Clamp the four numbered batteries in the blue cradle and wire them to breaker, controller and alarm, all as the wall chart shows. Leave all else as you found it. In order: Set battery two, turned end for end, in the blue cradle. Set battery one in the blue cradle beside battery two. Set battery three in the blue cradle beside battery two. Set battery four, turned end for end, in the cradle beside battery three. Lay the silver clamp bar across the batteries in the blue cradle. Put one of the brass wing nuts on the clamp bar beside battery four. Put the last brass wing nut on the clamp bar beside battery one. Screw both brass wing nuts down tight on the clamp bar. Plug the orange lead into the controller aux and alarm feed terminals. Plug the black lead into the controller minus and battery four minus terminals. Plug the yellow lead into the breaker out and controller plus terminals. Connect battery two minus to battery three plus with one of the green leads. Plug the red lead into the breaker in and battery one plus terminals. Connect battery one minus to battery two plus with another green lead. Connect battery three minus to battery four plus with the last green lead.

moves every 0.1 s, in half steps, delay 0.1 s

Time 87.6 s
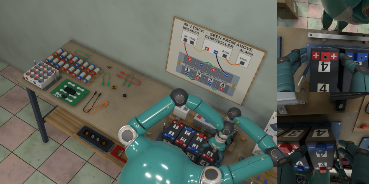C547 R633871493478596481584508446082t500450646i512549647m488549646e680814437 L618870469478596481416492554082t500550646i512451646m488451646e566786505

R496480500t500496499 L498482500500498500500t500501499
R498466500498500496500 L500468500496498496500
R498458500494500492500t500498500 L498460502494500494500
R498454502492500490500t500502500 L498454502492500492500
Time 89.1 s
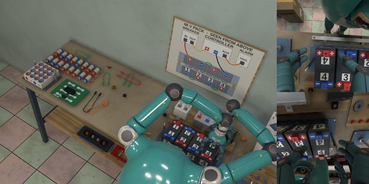C547 R633859493485596476584500446083t500449645i512549647m488549646e677808442 L617858469484596475416500554083t500551645i512451646m488451646e560781509

hold
R504476502t500508500i500492500m500491500e494484500 L498474506t500492500i500509500m500509500
R506456506500504500500t500512500i500488500m500488500 L492454516500504500500t500488500i500512500m500512500
R506466508502522494500i500488500m500488500 L475462540500520496500i500512500m500512500
R506490508502544490500t500507500i500489500m500490500 L457488567502540492500t500493500i500506500m500506500
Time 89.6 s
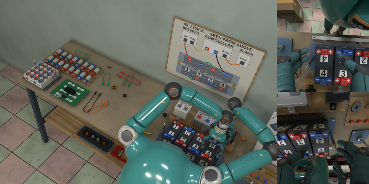C547 R634854493485596476583500445072t500455645i512544647m488543646e676806441 L617852470484596475416500554071t500545645i512457647m488457646e558778509

R508496508502554490500i500495500m500495500 L448496585502550490500i500505500m500505500
R508496506502556490500t500504500i500496500m500496500 L442502595502554490500t500496500i500505500m500505500
R506498504504556488500t500505500 L438504599504554490500t500500501i500501500m500501500
R506500504504556488500t500505500i500496500m500496500 L436504597504554488500t500489499i500508499m500508499
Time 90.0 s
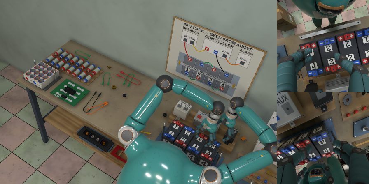C547 R635852495484597483557495418056t500462645i512535647m488535647e676804438 L606851488484597482440505580056t500538645i512465647m488465646e546777522

R506500506504556488500t500516497i500486498m500487498e496482484 L438504597504554490500t500497500i500501500m500501500
R506500508502556488500t500505499i500495499m500496499 L438504597504556490500t500488498i500510499m500509499
R506500508502558488500t500498501i500503500m500503500 L438504599504556490500t500502500i500498500m500498500
R508500508504558488500 L438502599502554490500
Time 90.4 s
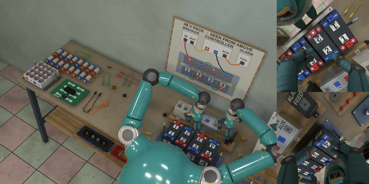C547 R637853497488599491518494402036t500473644i512526646m488526645e676801435 L592852510487599491478506597045t500531645i512469646m488469646e529781535

R508502508504556488500m500505501 L438504597502554490500m500496501
R508502508504556490500 L440504597504554490500e411528532
R508502508504556490500t500499500 L438504599504556490500e410528524
R510502510502554488500 L440506595504554490500e412532518
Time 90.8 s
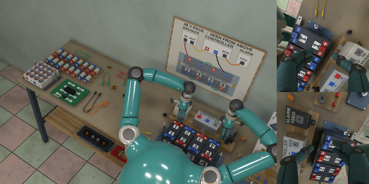C547 R638853499495600498474497403049t500467646i512533646m488533646e675799433 L578853532493600497519505598049t500533645i512467646m488467647e509787545

R516504518500538492500 L449504579504544492500e428528511
R522506524500518496500 L461504559502534494500e450524507
R516504516502506498500 L483500532502518496500e472512503
R506504504500502500500 L496502510500506500500e494502500
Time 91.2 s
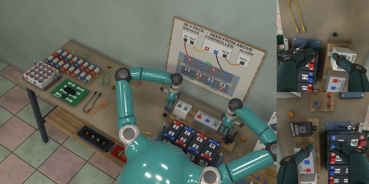C547 R642853502500600500448500415050t500466646i512533646m488533647e674797435 L567854549500600500551500586049t500533645i512467646m488467647e493793547

R502498500 Le502496498
hold
hold
hold
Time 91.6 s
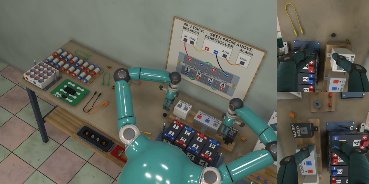C547 R643854503500600500447500415050t500466646i512533646m488533647e674798436 L566854551500600500553500585049t500533645i512467646m488467647e492793547

B493499500
B481498500
B468497499
B456495498
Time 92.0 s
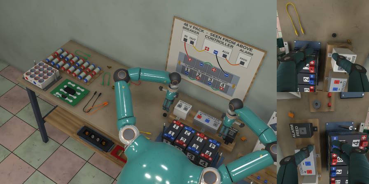C547 R642854501500600499447500415050t500466646i512533646m488533647e673798432 L566855549500600499553501585049t500533645i512467646m488467647e491793544

B447494498
B441494499
R500500498 B439494499
B439494498
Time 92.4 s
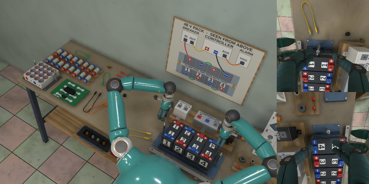C547 R632854479500600500447500415050t500466646i512533646m488533647e663798412 L556854527500600500553500585049t500533645i512467646m488467647e481793525

B443494498
B450494499
B459495499
B470497499
